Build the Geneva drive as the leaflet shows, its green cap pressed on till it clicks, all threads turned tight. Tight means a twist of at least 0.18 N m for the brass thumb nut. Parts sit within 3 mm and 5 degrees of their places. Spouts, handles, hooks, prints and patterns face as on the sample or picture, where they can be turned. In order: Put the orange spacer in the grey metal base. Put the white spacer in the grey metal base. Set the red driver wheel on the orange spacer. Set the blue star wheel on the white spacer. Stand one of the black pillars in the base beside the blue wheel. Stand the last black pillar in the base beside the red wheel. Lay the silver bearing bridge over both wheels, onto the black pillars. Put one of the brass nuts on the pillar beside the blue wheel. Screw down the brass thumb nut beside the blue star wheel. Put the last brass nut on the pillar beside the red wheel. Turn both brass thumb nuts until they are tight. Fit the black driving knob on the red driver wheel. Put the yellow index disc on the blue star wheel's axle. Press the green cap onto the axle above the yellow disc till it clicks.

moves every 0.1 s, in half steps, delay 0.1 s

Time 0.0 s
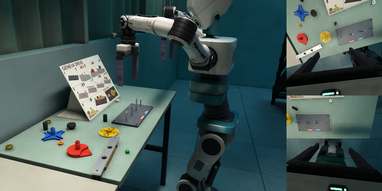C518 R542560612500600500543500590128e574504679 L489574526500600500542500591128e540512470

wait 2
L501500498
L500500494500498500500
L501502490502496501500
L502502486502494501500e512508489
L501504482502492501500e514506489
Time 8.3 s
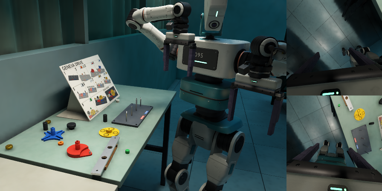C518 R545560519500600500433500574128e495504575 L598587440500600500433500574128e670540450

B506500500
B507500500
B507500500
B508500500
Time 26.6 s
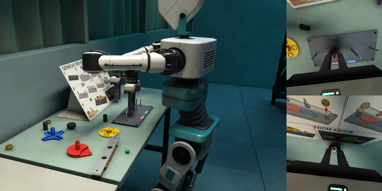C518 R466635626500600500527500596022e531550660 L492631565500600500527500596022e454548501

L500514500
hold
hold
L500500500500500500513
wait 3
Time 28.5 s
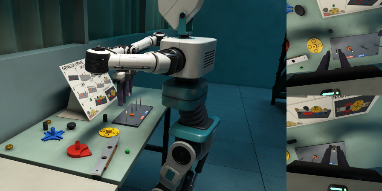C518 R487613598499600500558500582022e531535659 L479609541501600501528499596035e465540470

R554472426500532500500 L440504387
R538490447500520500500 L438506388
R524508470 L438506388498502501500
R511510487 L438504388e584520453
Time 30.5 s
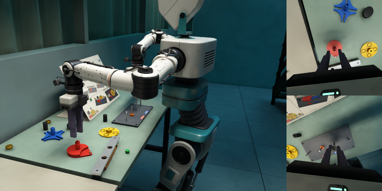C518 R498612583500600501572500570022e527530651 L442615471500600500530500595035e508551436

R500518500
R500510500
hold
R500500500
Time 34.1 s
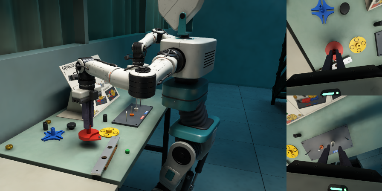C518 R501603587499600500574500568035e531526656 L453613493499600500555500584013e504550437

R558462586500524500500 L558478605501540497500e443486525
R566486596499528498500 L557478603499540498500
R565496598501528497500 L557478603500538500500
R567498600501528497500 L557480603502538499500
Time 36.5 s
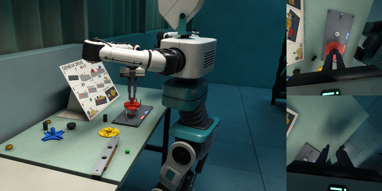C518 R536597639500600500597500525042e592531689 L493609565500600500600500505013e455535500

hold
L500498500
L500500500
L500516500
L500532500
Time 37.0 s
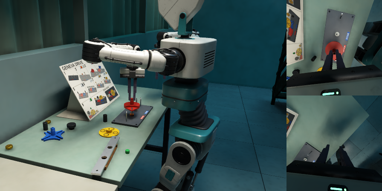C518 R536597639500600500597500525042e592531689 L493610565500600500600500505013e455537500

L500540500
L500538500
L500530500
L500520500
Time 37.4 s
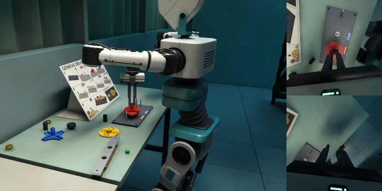C518 R536597639500600500597500525042e592531689 L493618565500600500600500505013e454540501

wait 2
L498500501
hold
L500500500500500500511
hold
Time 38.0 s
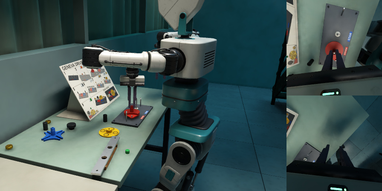C518 R536597639500600500597500525042e592531689 L493620565500600500600500505013e454542501

hold
hold
L500494500
L497464499e501472490
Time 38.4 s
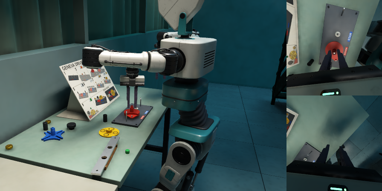C518 R536597639500600500597500525042e592531689 L493620565500600500600500505024e454542501

L489434493500498500500
L463430473500490500500
L433444454500480500503
L413472440500474500500
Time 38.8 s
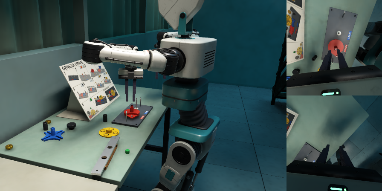C518 R536597639500600500597500525042e592531689 L489609562500600500600500508024e456536495

L405496433500470500504
L404510432497468499500
L404512432498470501500
L402510433498470501500e536508439
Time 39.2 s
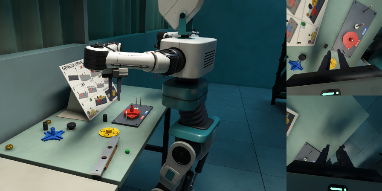C518 R536597639500600500597500525042e592531689 L469606548501600501595499530028e464539473

L402510433498470501503
L402508433499472503500
L402510433499472503500
L402510433498470501500
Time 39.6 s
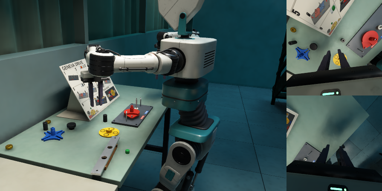C518 R536597639500600500597500525042e592531689 L444608531501600501585499553031e472542460

L402510433498470501503
L400510434498470501500
L401510435499470503500
L404512436499468503500e489498513
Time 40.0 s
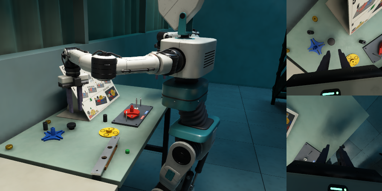C518 R536597639500600500597500525042e592531689 L425610518501600500572499569034e472543460

L411516441499468503500e483494522
L433526458498480504500
L458530476
L480520491498498501500
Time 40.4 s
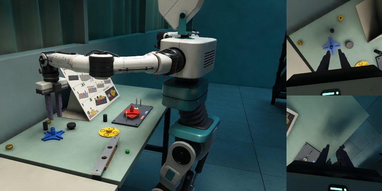C518 R536597639500600500597500525042e592531689 L407614505501600500556499583034e469543463

hold
L499500503
hold
L500502500
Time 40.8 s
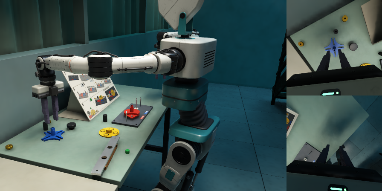C518 R536597639500600500597500525042e592531689 L405617504501600500556500583034e468544465

L501518502
L501536502
L501542502
L500536500
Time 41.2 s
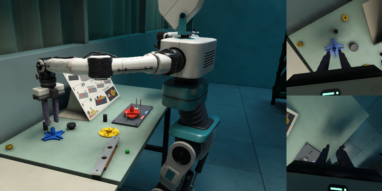C518 R536597639500600500597500525042e592531689 L405622504501600500556500583034e468545465

L500526500
L500518500501500502466
hold
hold
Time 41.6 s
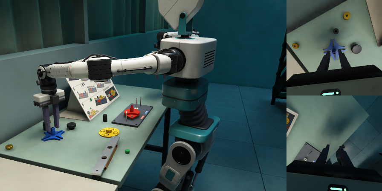C518 R536597639500600500597500525042e592531689 L405627504500600500556500583034e468546465

hold
hold
L500500500
L500494500
L501464502
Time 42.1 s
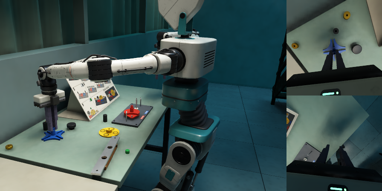C518 R536597639500600500597500525042e592531689 L405627504500600500556500583013e468546465

L507430508
L529414525500502500500
L555416546499506498500
L576442564499512498500e510482489
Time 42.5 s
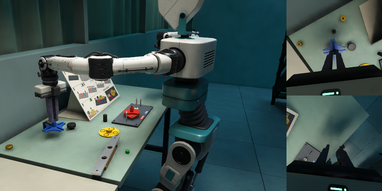C518 R536597639500600500597500525042e592531689 L409612508499600500557500582013e470543462

L590472577501516497500e506486494
L597488582501516497500
L598490583501516497500
L598490583501516497500
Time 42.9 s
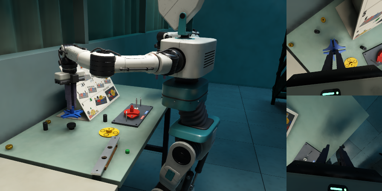C518 R536597639500600500597500525042e592531689 L426606522499600500564501577013e471541462

L598490583501514497500
L598492583502514499500e476484538
L599492585502516499500e471478550
L599490585501516497500
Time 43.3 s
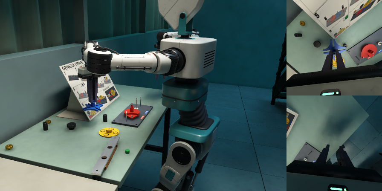C518 R536597639500600500597500525042e592530689 L450604543499600500574501568013e465537471

L598490583501514497500
L598490583501514497500
L598490583501516497500
L598490583502516499500e477472607
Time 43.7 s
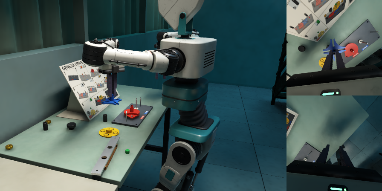C518 R536597639500600500597500525042e592531689 L469601558499600499580501560013e459534484

L597490582502514499500e487470615
L590492577501514497500e496478614
L580498569501514497500
L557510550502510499500
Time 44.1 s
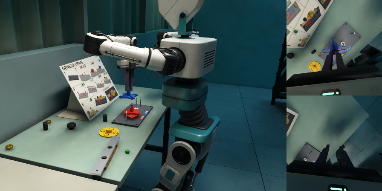C518 R536597639500600500597500525042e592530689 L490599576499600499586501550013e456529510

L534520529
L514516512
hold
hold
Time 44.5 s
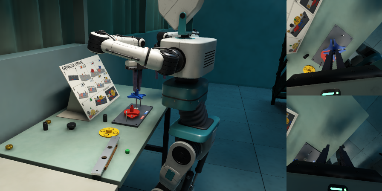C518 R536597639500600500597500525042e592530689 L499602583500600500588500547013e457529522

hold
hold
L497504499
L497514499
L500520500
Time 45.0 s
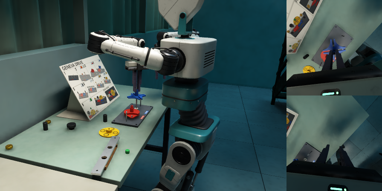C518 R536597639500600500597500525042e592531689 L498603583500600500588500547013e456529521

L500520500
L500518500
hold
L500502500
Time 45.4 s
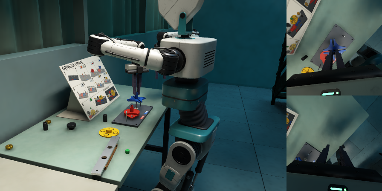C518 R536597639500600500597500525042e592531689 L498607583500600500588500547013e456532522

hold
hold
L500520500
L500540500
L500546500
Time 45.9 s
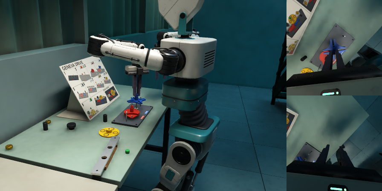C518 R536597639500600500597500525042e592531689 L498612583500600500588500547013e456535522

L500544500
L500536500
L500524500e500508504
L500512500e500498500
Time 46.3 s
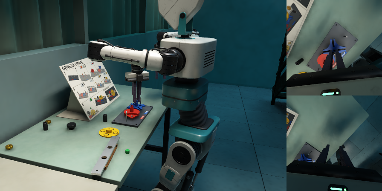C518 R536597639500600500597500525042e592531689 L499619583500600500588500547013e455538523

hold
hold
hold
L500500500500500500512
hold
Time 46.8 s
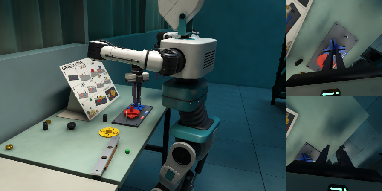C518 R536597639500600500597500525042e592531689 L498620583500600500588500547013e455538523

hold
hold
L500494500
L496462498
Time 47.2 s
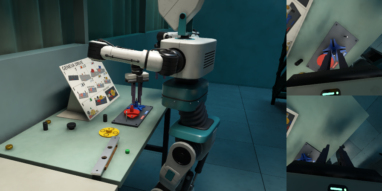C518 R536597639500600500597500525042e592531689 L498620583500600500588500547025e455538523

L488432491500496500504
L463432469500480500500
L437450445500462500505
L418480428499450498500
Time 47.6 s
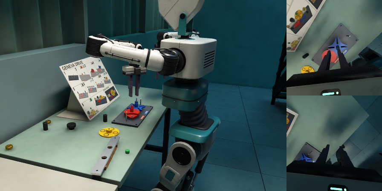C518 R536597639500600500597500525042e592531689 L490606577500600501580500560034e455532510

L410504423499446498505e508510384
L409516421498446501500e516512390
L409520421498446501504e524514400
L411526425498446501500
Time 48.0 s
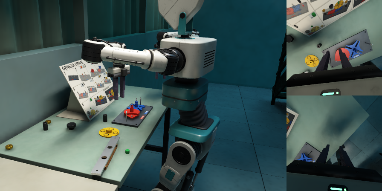C518 R536597639500600500597500525042e592531689 L470609559501600500549499587043e459535485

L421534433498450501500
L448544456498470501500
L474548480
L490530494
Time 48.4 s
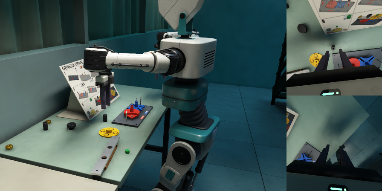C518 R536597639500600500597500525042e592531689 L458618549501600500527500596043e462540475

L499510498
hold
hold
L501518502
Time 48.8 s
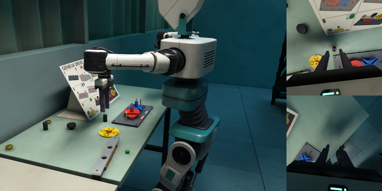C518 R536597639500600500597500525042e592531689 L458619549500600500527500596043e462541475

L501538502
L500542500
L500536500
L500526500
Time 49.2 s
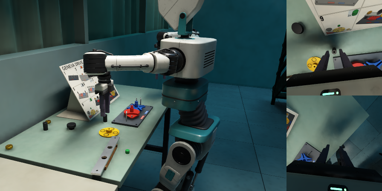C518 R536597639500600500597500525042e592531689 L458626549500600500527500596043e462543476

L500518500501500502460
L498508501501500502460
L500502500500498500460
hold
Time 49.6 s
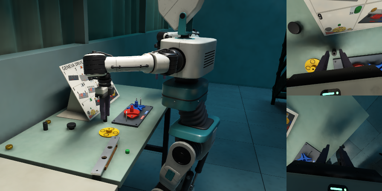C518 R536597639500600500597500525042e592531689 L458630549500600500527500596043e461545476

hold
L500500500500502500476
L502496503
L512472512
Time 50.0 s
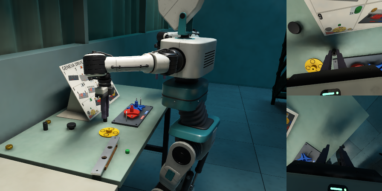C518 R536597639500600500597500525042e592531689 L458629549500600500527500596019e461545476

L524448528e491474524
L546446554e480472552
L567458577e472478582
L575468588e472478598
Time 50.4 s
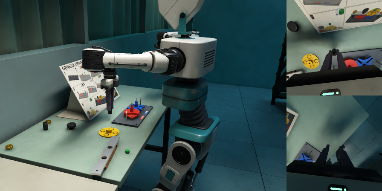C518 R536597639500600500597500525042e592530689 L466620558499600500527500596019e459541482

L578472591e479478610
L578472591e489480614
L579474590e499482615
L579474590e507484614
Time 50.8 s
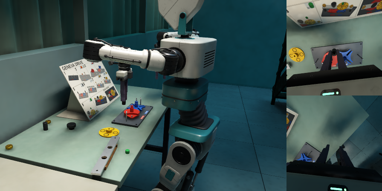C518 R536597639500600500597500525042e592530689 L483614578499600499527501596019e454536507

L576474589e518484613
L571480584e526484603
L563486574
L545500552
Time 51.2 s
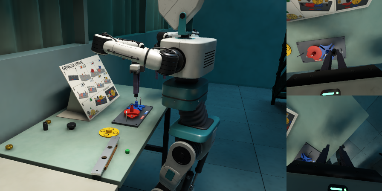C518 R536597639500600500597500525042e592531689 L499609597499600499527501596019e458532532

L527514530
L513512513
L502504503
hold
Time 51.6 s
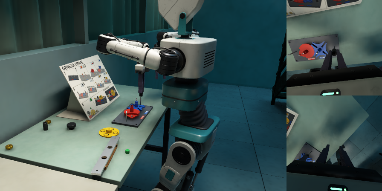C518 R536597639500600500597500525042e592531689 L505610603500600500527500596019e462533542

hold
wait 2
L500502500
L500506500
L500514500
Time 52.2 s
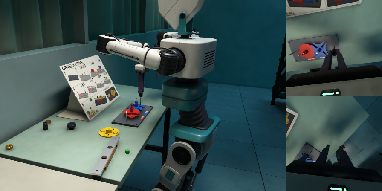C518 R536597639500600500597500525042e592531689 L505611603500600500527500596019e462533542

L500522500
L500524500
L500522500
L500512500
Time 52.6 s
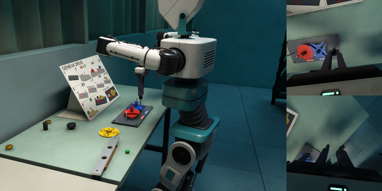C518 R536597639500600500597500525042e592531689 L505616603500600500527500596019e462536543

hold
hold
L500516500
L500534500
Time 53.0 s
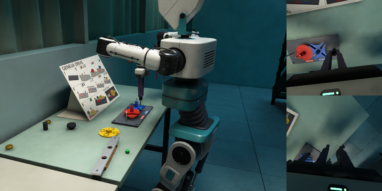C518 R536597639500600500597500525042e592531689 L505617603500600500527500596019e462537543

L500542500
L500538500
L500530500
L500520500
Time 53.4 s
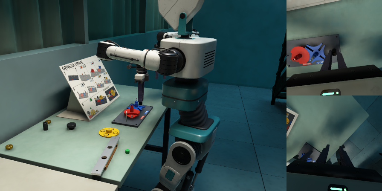C518 R536597639500600500597500525042e592531689 L505625603500600500527500596019e462541544

hold
L500502500
hold
hold
L500500500500500500514
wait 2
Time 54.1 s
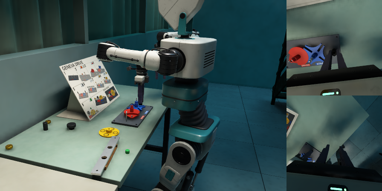C518 R536597639500600500597500525042e592531689 L505627603500600500527500596019e462542544

hold
hold
hold
L500480500
L500442500e501462495
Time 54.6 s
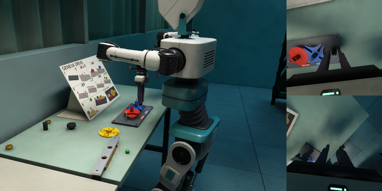C518 R536597639500600500597500525042e592531689 L505627603500600500527500596033e462542544

L494410490
L483396471
L465414444
L446452418499500503500
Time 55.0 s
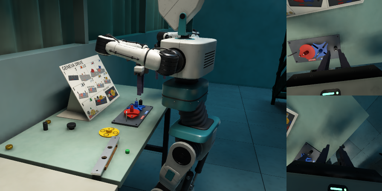C518 R536597639500600500597500525042e592531689 L503609600500600500527500596033e461533538

L435480402500500504503e474490383
L432494394500500504500e482496369
L431500392500498504504
L432504394500500504500
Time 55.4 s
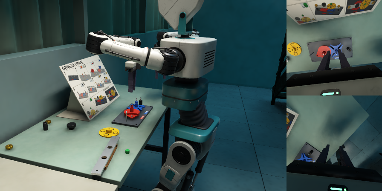C518 R536597639500600500597500525042e592530689 L490602580497600502527499596033e456529513

L427504397498500504500
L419506404498500504500
L409508414499500505500
L399512428e537522410
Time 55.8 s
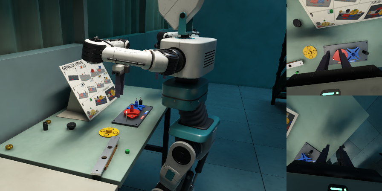C518 R536597639500600500597500525042e592531689 L473603558494600502527499596037e460534483

L389516438499500503503e533514438
L383518448
L382518454499500505504
L380518455
